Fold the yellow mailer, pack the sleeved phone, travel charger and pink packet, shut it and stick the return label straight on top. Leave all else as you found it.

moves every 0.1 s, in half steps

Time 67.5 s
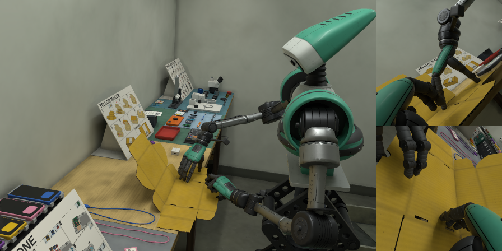C520 R515682602488599503451497413096t515486622i521606624m504604624r487607622l472605602e605624659 L534681569448564557543577453056t515489625i524418626m506418625r490460566l478461560e595643454

Rm499505502
Rt501503501
Rm499506501 L494500501
Rt501504501m499506501 L491502501
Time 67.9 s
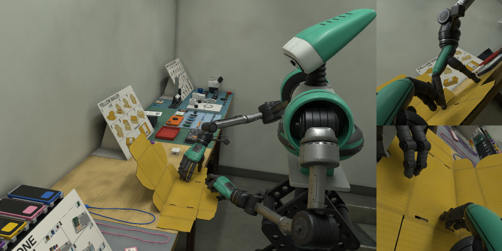C520 R516682602488599503451497413096t515486622i521606624m504604625r487607622l472605602e605624659 L534681569448564557543577453056t515489625i524418626m506418625r490460566l478461560e595643454

Rm499507501
hold
Rm499507501
Rt501505502m499508501
hold
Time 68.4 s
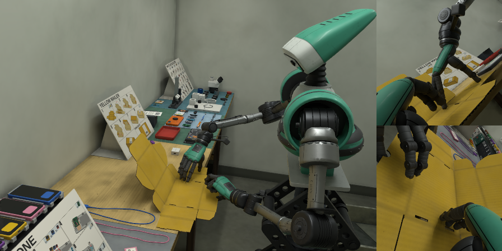C520 R516682602488599503451497413096t515487622i521606624m504605625r487607622l472605602e605624659 L534681569448564557543577453056t515489625i524418626m506418625r490460566l478461560e594643454

Rm498508500 L497488502500498500500
Rm498509500 L500466500503496501500
L496450500503492501500
L485444502500488500500
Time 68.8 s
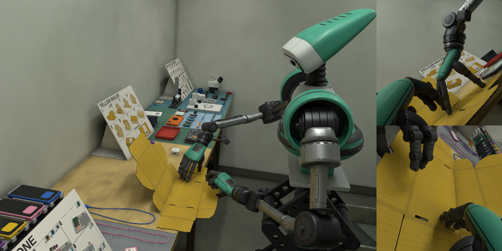C520 R516682602488599503451496413096t515488623i521606624m504605626r487607622l472605602e605623659 L534676569446563556544578455058t515491625i524418626m506418625r490460566l478461560e597643454

Rm498509499 L472446508498486497500t500497500
Rt501504501m498510499 L461448510493486493500t500495500
L450458510488486488500t500493500
L442468512486486485500t500491500
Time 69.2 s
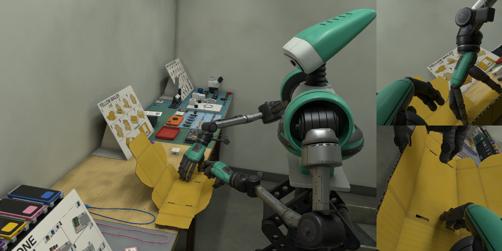C520 R516682602488599503451497413096t515488623i521606624m503606625r487607622l472605602e605623659 L528666570444568548552574456063t515496624i524418626m506418625r490460566l478461560e599645458

L436482514484488482500t500489500
L434492515482488478500t500487500
Rm501508499 L432504516480490475500t500486499
Rt501503500 L435512516479492473500t500485499
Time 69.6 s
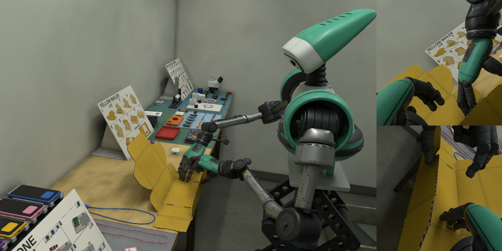C520 R515682602488599504451498413096t515488623i521606624m502610625r487607622l472605602e604624659 L517664572452580535565560453060t516493624i524418626m506418625r490460566l478461560e585647463

Rm502504500 L437522515477494470500t499486499
Rm503503501 L440530513476496468500t499488499
Rt501504501m503501501 L465520508t498490499e450488521
Rt501504501m503500501 L505498497501502502500e500496488
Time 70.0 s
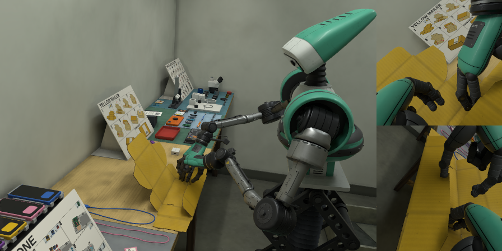C520 R515682602489599505450499413096t515489623i521607624m502612625r487607622l472605602e604624659 L509668574467592523576540448053t516486624i524418626m506418625r490460566l478461560e571645471

Rm503499501 L538484489512504516500t498494500e539502464
Ri500499500m503498501 L553484486514506519500e554504458
Rm503497501 L555486483512506516500t499501501e550496455
Rt500504501m503496502 L555488475506506510500t499503501
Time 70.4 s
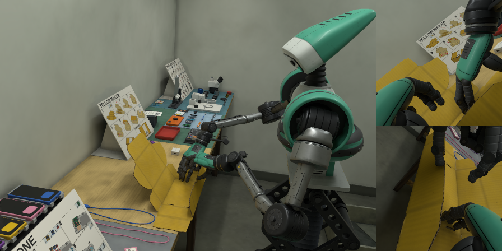C520 R515682602489599505450498413096t516488622i521606624m503611624r487607622l472605602e604624659 L518663572458585531569552449047t515480624i524418626m506418625r490460566l478461560e579645463

Rm503495502 L551482461502506503500t499505500
L548472445495502496500t500505500
Ri499499501m503494502 L534474449493498493500t501505500
Rt499505501m504493502 L518486472t501504500
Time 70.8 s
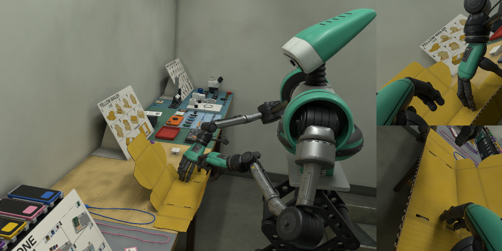C520 R515682602489599504450498413096t516487622i521606624m503610625r487607622l472605602e604624659 L528658563459586531568551447053t514486624i524418626m506418625r490460566l478461560e585640452

Rm504492502
Ri500499500 L497502502499500498500
Rm504491502
Rm504490503
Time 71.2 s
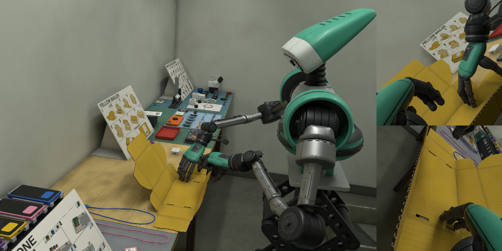C520 R515682602489599504450498413096t516487622i521606624m503610624r487607622l472605602e604624659 L529658562460586530569550447055t515488624i524418626m506418625r490460566l478461560e585640452

Rm504489503
Ri500498501m504488503
Rt498505501i499497501
Ri499496501m504487503
Ri499495501m504486503
Ri500495501
Ri500495502m504485503
Ri500493502m504485502
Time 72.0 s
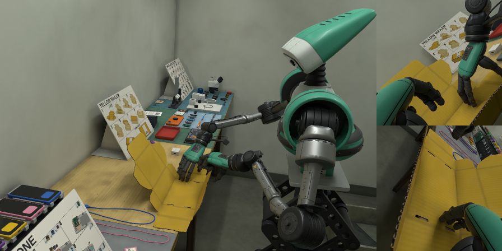C520 R515682602488599504450497413096t516486622i521603625m504609625r487607622l472605602e604624659 L529658562460587530569550447056t515489624i524418626m506418625r490460566l478461560e585640452

hold
Rt497506501m504484502
hold
Ri500493502
Rm502485503
Ri501492502
hold
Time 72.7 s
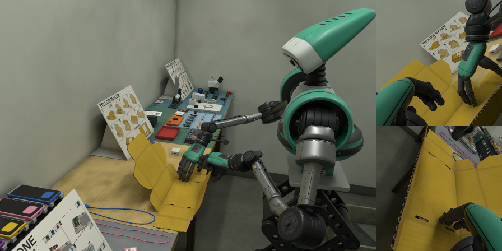C520 R515682602488599503450497413096t515486622i520601626m505606625r487607622l472605602e604624659 L529658562460587530569550447056t515489624i524418626m506418625r490460566l478461560e585640452

hold
hold
Rm501486502
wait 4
Rm501486502
hold
hold
Ri502493502m500487503
hold
Rm500487502
Rt498509503i501492502m500489502r500499500l500499501 L496502500t500501500i500499500m500499500
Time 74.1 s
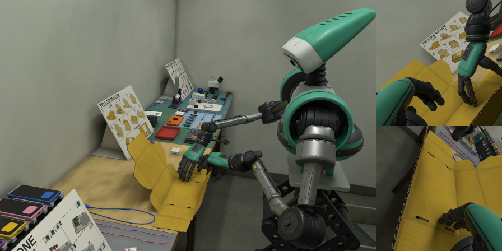C520 R515682602488599503450496413096t515487622i521600626m504606626r487607622l472605602e605624659 L529658562460587530569550447056t515489624i524418626m506418625r490460566l478461560e585640452

R506520506t500507502i501499500m500492500r500497500l500497502 L489500481498506497500t500506500i500494500m500493500
R508500505t500508503i501500500r500497500l500497502 L481498453493514493500t500512500i500488500m500488500
R505484492506496494500t501506502i501501500m500495500l500499501 L477496432489518490500t500516500i500484500m500484500
R502474468501492494500t501506502i500499500m500500501r500498500l500499501 L478496426489520490500t500515500m500485500
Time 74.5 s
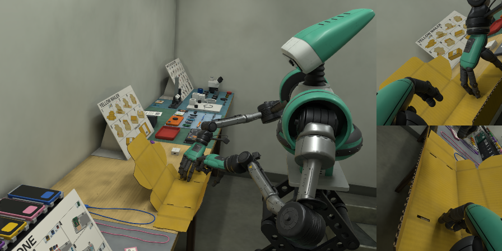C520 R516681602490599504451499413093t514492624i521600626m504600626r488603622l472602604e604623659 L527658554466589530566545440078t515499625i524406626m506407626r490460566l478461560e580630442

R499470444500486496500t501500500i500501500m500501500 L480494425489520490500
R500478432499484494500 L480494425489520490500i500496500
R499482426499484494500i500505498 L478494426488520488500
R500486423498484492500i500502499 L477496427488520488500
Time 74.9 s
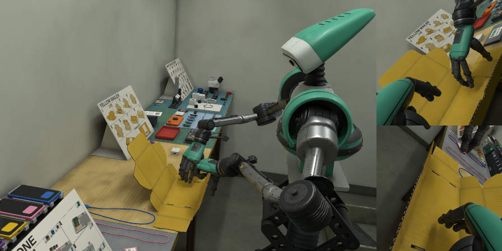C520 R516676589493600503460500408093t515493624i521600626m504601626r488602622l472601604e597625655 L523657539476593527559536428096t515509624i524398625m506397626r490460566l478461560e576607429

R500488423498482492500i500502499 L479496431489520490500
R498488424497482495500i500502499 L482496436489518490500
R501490429497484495500 L483498449493514488500
R503494435497486495500 L481502462498506485500
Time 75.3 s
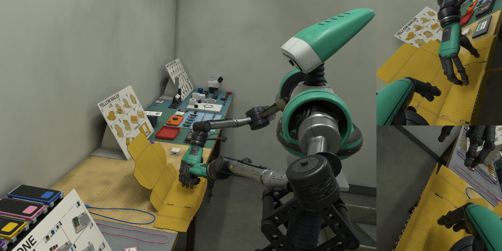C520 R516674573498600500471500404092t515492624i521597627m504601626r488602622l472601604e588628647 L520656526486596522552526419096t515509624i524397625m506397626r490460566l478461560e576590424

R508510453498490497500 L481508472506498482500
R516530472e498508489 L476512477509490480500
R523538488 L476516484511486479500
R525528494 L475520490511484479500
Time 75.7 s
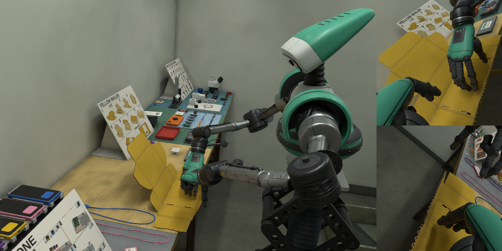C520 R519678566500600500476500403091t515492624i521597627m504601626r488602622l472601604e587630644 L515658522497596527559523423096t515509624i524397625m506397626r490460566l478461560e576590424

R527514495 L474522492512484481500
R527506495 L475520494512484481500
R523502495500502500500i500501500 L475518494512484481500
R517500497 L478518495511486479500
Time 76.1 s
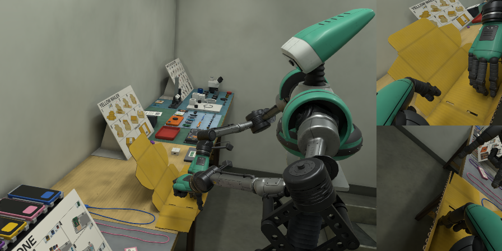C520 R524680565499600500475499403092t515492624i521597627m504601626r488602622l472601604e590631645 L511662521507593535570521432096t515509624i524397625m506397626r490460566l478461560e574594426

R506500501i500505498 L478520495509486480500
R488500512500502500500 L478520495510484482500
R470498523 L475518494512484481500
R457498533499504498500i500505499 L477518493512484481500
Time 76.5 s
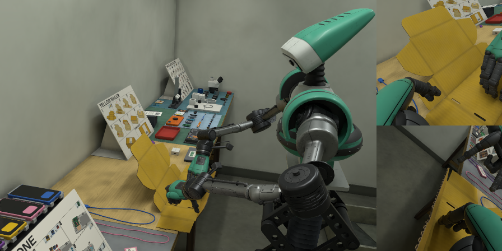C520 R523680567499600500474499403092t515492624i521598627m504601626r488602622l472601604e590630645 L507665520514589542578516440096t515509624i524397625m506397626r490460566l478461560e573599427

R455498537497504499500 L478520495511486479500
R455500537498504501500 L478520495511484479500
R468508524i501500500 L478518495512484481500
R486520511i500499500 L478518495510484482500
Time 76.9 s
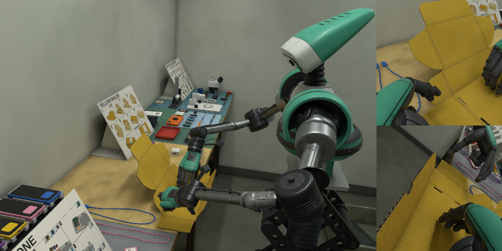C520 R513680574499600498472498404094t515492624i521602625m504601626r488602622l472601604e587629645 L502669519523582553587508451096t515509624i524397625m506397626r490460566l478461560e571604429

R498526501 L478520495510486482500
R501530502 L478520495510486482500
R502532503m499501500 L483516496508488486500
Rt499502501m499503501
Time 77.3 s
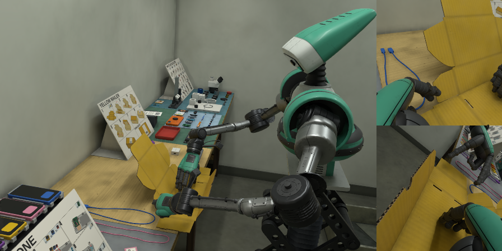C520 R513682574498600498472497404095t516490624i521601625m505599624r488602622l472601604e587630644 L498672518527575561591501459096t515509624i524397625m506397626r490460566l478461560e570608432

Rt499503501
Rt499504501 L497500502500500500500
hold
Rt499505501m498504502
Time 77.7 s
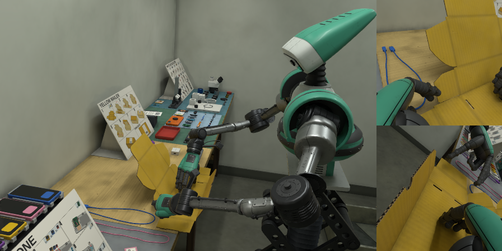C520 R513682574497600498472497404095t516490624i521601625m505599624r488602622l472601604e587630644 L498672519527574561592500460096t515509624i524397625m506397626r490460566l478461560e570609432

Rm498504502 L486504499t500502500i500499500m500499500
Rm498505502 L453514500
Rt499506501 L430520508e465538538
Rm498505501 L442520524
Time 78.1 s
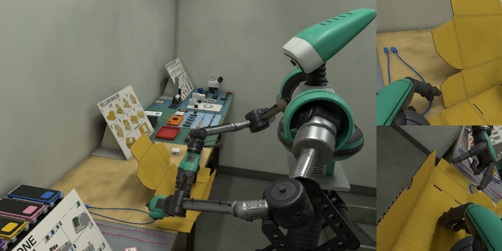C520 R513682574497600497472497404095t515490624i521601625m505600625r488602622l472601604e588630644 L491674519527574561592500460096t515511623i524398625m506396626r490460566l478461560e566613436

R502532503 L473516540
Rt499507502m497506501 L508516547
Rt498507502 L528516539500498500500
Rt498508502 L543506521500496500500
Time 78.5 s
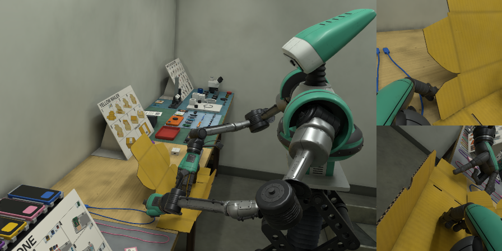C520 R513682574497600497472497404095t515491624i521601625m504600625r488602622l472601604e588630644 L491677527527574562592500460096t515510623i524397625m506396626r490460566l478461560e564616440

Rm497507501 L546494507500492500500i500499500
L546482507500488500500
Rt498508502 L544478518499488498500i500499500
Rt499509502m497508501 L539476533500488500500
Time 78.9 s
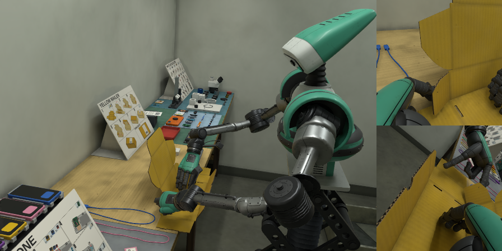C520 R513682574497600497472497404095t515491624i521601625m504600625r488602622l472601604e588630644 L500675529522575563594500467096t515511623i523396625m506396626r490460566l478461560e567610434

L533482543502488499500
L526488550502488499500
Rm497508501 L515492552502488499500e506538517
Rt499509502 L503498550500488500500i502499500e502542522
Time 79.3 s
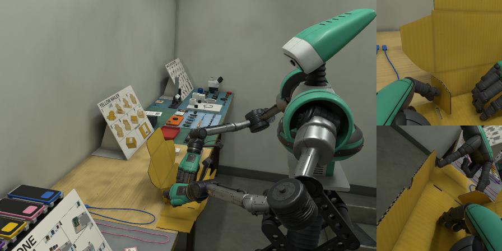C520 R513682574497600497472497404094t515492624i521601625m504600625r488602622l472601604e588630644 L506671538516574565597500476096t515511623i522397625m506396626r490460566l478461560e569613434

L495504541500490500500e500540523
Rm497509500 L493506519500494500500i502499500e504524514
L491504489500494500500
L488502453500492500500
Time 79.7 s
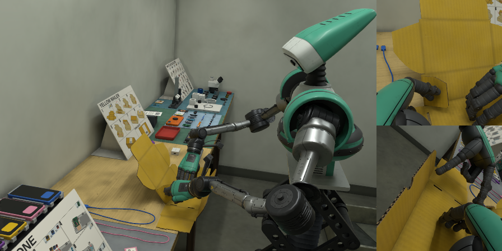C520 R513682574497600497472497404094t515492624i521601625m504601626r488602622l472601604e588630644 L506671543513574566598501481096t515511623i524396625m506396626r490460566l478461560e570618437

L487504428500488500500
L487506417499486503500
L491508416500484504500i499499500
Rt499509502 L496512413501482506500
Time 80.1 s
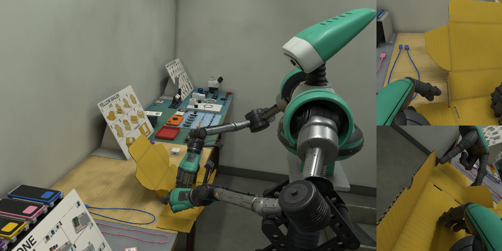C520 R513682574497600497472497404094t515492624i521601625m504602625r488602622l472601604e588630644 L504672527504575567600503491096t515511623i525397625m506396626r490460566l478461560e576610430

L500514423500482507500
L500510453
hold
L494502499
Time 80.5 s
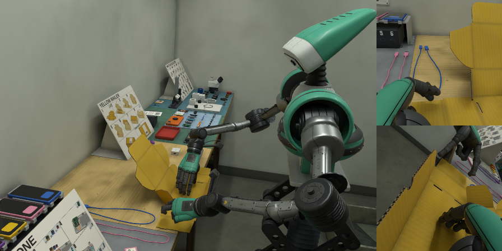C520 R513682574497600498472497404095t515492624i521601625m503602625r488602622l472601604e588630644 L504673516496575567600507499096t515511623i524396625m506396626r490460566l478461560e583607427

Rm498507500
hold
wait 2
Rm498506500 L494504501
L493504500
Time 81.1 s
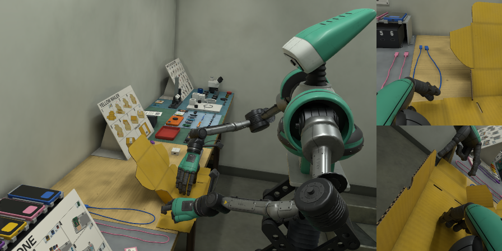C520 R513682574497600498472497404095t515492624i521601625m504602625r488602622l472601604e588630644 L504673516496575566600507499096t515511623i524396625m506396626r490460566l478461560e583607427

hold
hold
hold
Rm499506501 L523516500502498499500
